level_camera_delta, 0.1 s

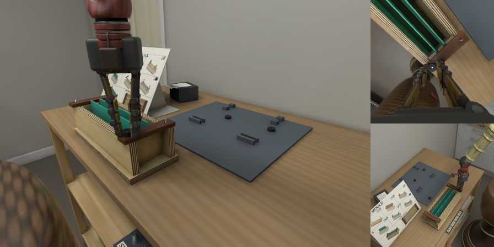R -131 186 418, 0 100 0, 100 0 2, 24. Base. Camera 325, -1 40 92, 100 1 0

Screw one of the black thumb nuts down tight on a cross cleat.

R500500500500500500518 B500500500
